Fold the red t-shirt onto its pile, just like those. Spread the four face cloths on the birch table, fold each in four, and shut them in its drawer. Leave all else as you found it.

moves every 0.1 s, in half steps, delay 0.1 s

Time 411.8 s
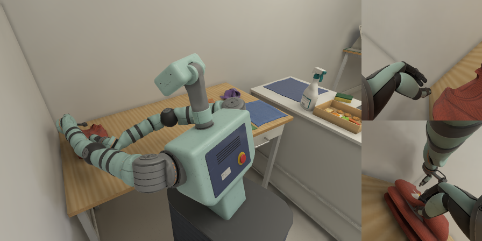C533 R380671455452579538438439550002t513533603i518547604m503548605e483635459 L339660489472586543547551428015t513474605i518447605m503447605e413637400

hold
hold
hold
hold
L509494496
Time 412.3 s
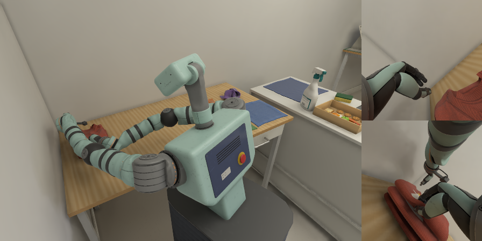C533 R380671455452579538438439550002t513533603i518547604m503548605e483635459 L339659489472586543547551428015t513474605i518447605m503447605e412637400

L511494495
hold
hold
hold
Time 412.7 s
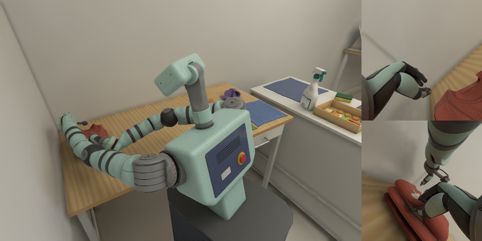C533 R380671455452579538438439550002t513533603i518547604m503548605e483635459 L340659489472586543547551428015t513474605i518447605m503447605e412638399

L525482492496502497500
L543468487490504494500
L555466484487508493500
L563468482485510492500
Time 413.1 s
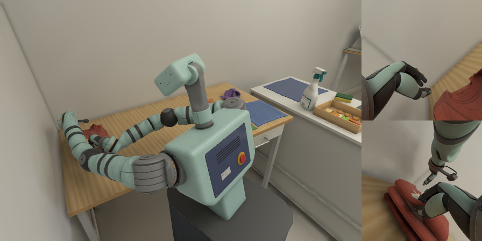C533 R380671455452579538438439550002t513533603i518547604m503548605e483635459 L345656487475589539547546425015t513474605i518447605m503447605e410640395

L567476482484512490500
L568484484481512489500e493498486
R504496500 L569496486481514489500
L565502487482516491500
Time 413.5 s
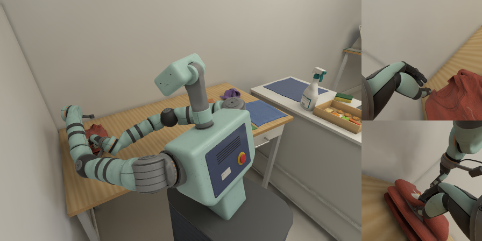C533 R380671455452579538438439550002t513533603i518547604m503548605e483635459 L359652483484594529543533416015t513474605i518447605m503447605e408643390

L557510489485514492500
L547514492487512493500
L530508496491508496500
hold
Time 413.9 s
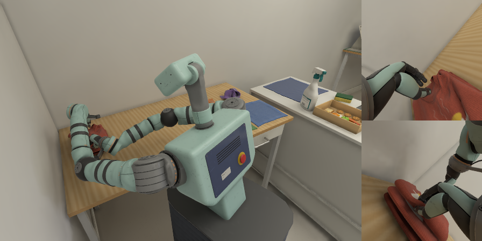C533 R381671455452579538438439550002t513533603i518547604m503548605e483635459 L370656481492598520536522409015t513474605i518447605m503447605e408644387

hold
hold
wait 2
L501496502
L499496503
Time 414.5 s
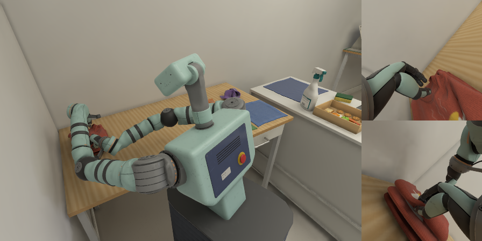C533 R380671455452579538438439550002t513533603i518547604m503548605e483635459 L371656481492598519536521409015t513474605i518447605m503447605e408644388

hold
hold
hold
Le494486496
L504496500e484468486
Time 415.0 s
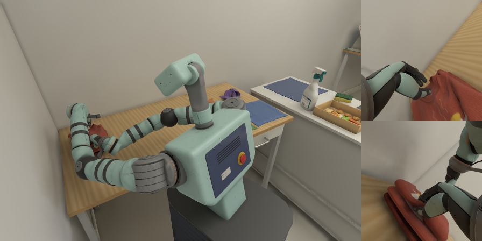C533 R380671455452579538438439550002t513533603i518547604m503548605e483635459 L370656481492598519536521409015t513474605i518447605m503447605e408644388

Le481458480
Le482454482
Le487452487
Le490454489
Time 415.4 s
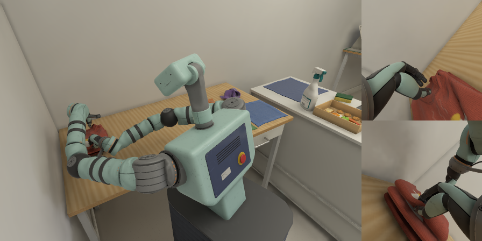C533 R381671455452579538438439550002t513533603i518547604m503548605e482635459 L370656481492598519536521409015t513474605i518447605m503447605e404635384

L503500501e496470500
L500510504500504500500e503494510
L497518508500506500500
L496522511500508500500
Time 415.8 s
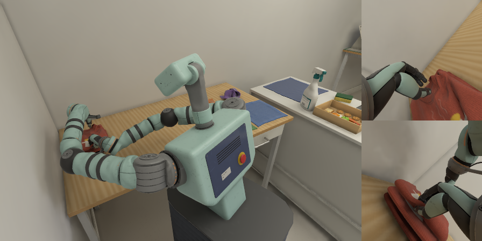C533 R381671455452579538438439550002t513533603i518547604m503548605e483635459 L370657482492598519535521409015t513474605i518447605m503447605e402629382

L497528513502508499500
L499532512503510501500
L500530513504510503500
L503524519508510503500
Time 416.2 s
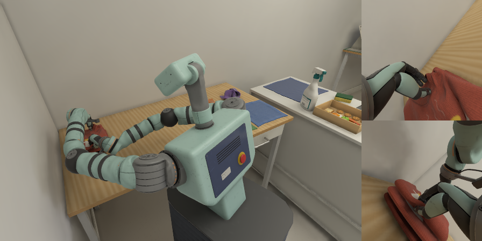C533 R380671455452579538438439550002t513533603i518547604m503548605e483635459 L368664485494598521529521407015t513474605i518447605m503447605e404632386

L506516526510510502500
L510508538511510504500
L509500545511508504500
L511500548513506503500
